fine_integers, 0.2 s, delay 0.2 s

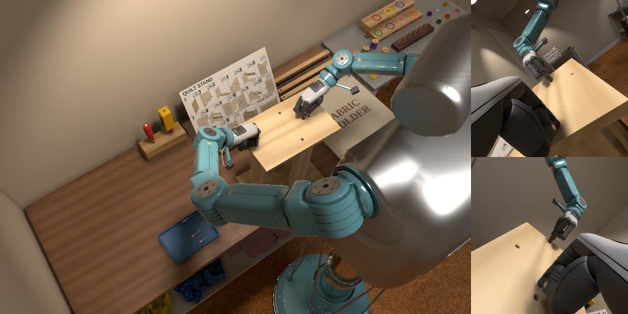R 425 -83 1209, -6 36 -93, 8 93 36, 0, tips 21 44 80, 18 43 122, 6 44 75. L 432 111 1207, -6 -35 -93, -8 93 -35, 0, tips 21 -44 80, 17 -46 124, 6 -43 75. Base. Camera -163 575 2397, 43 -28 -86, -57 -82 -2
42518,-8289,120875,-1051,-30138,-5650,0,2099,4414,8040,1812,4265,12247,581,4373,7458,43158,11089,120661,1049,-30173,5470,0,2146,-4400,8022,1746,-4637,12391,614,-4329,7485,0,0,0

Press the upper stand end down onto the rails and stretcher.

42333,-8948,118302,-1064,-30127,-5243,0,2137,4416,8132,2001,3381,11797,621,4372,7490,43150,11148,118286,1103,-30211,5049,0,2145,-4432,8010,1537,-5302,12627,606,-4309,7481,3,2,0
